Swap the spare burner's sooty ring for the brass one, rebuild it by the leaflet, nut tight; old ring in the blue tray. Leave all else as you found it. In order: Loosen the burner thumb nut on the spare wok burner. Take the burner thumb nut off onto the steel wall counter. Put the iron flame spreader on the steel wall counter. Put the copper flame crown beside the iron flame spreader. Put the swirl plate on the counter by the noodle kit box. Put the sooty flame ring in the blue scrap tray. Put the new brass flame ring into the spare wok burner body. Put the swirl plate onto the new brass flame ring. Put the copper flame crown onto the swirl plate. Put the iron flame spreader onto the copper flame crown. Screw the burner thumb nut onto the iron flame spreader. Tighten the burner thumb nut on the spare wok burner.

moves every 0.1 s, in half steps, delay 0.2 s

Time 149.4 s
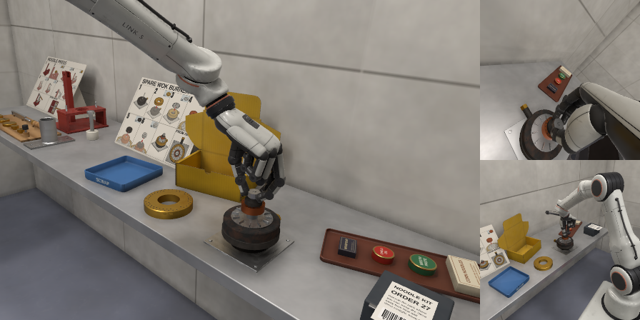C521 R513586428499600499599500485017t521549675i534587678m508587677r486561579l468560572e399471385

R497494498503458499500
R497494498503462499500
R498494499503466499500
R498494499502470501500
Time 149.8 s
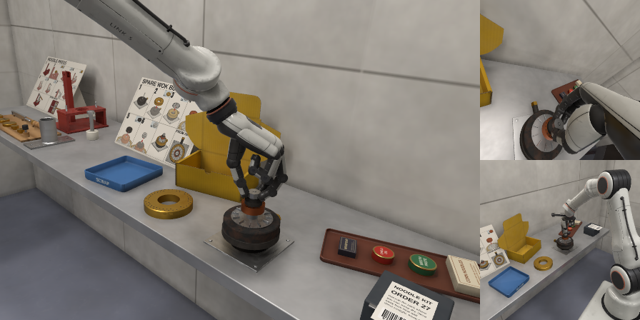C521 R512586428500600499598500518018t520549675i534587678m508588678r486561579l468560572e399469380

R499494497502472501500t503535485m500480490
R499494497500472500500
R499494497500472500500
R498494499502470501500
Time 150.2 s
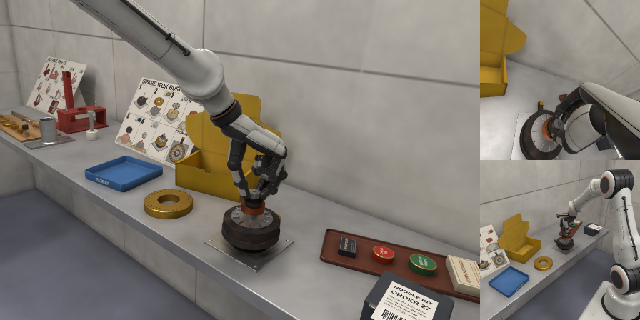C521 R512586427500600499592500539018t520549675i534587678m509588677r486561579l468560572e400469378

R498496499502466501500
R498496499502464501500
R498494499502464501500
R498496499502464501500
